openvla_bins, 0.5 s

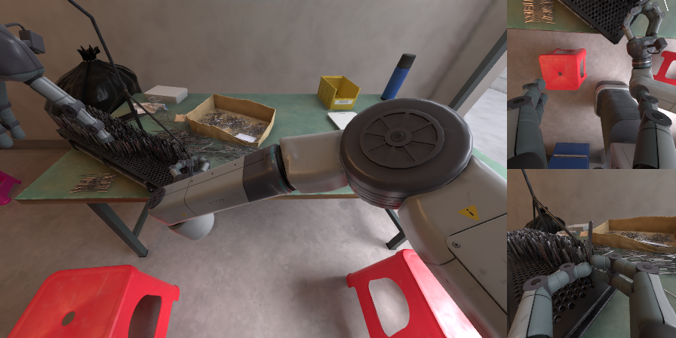R -200 -27 589, -27 -60 76, 96 -10 27, 0, tips 0 -9 130, 12 7 130, -12 6 131. L -325 -56 302, -2 73 68, 100 -1 4, 126, tips 0 75 145, 12 -74 147, -12 -74 147. Camera 488, 2 -73 -68

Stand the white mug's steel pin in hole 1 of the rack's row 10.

128 134 134 128 128 128 0 128 128 128 128 128 128 128 128 128 128 128 128 128 128 128 255 128 128 128 128 128 128 128 128 128
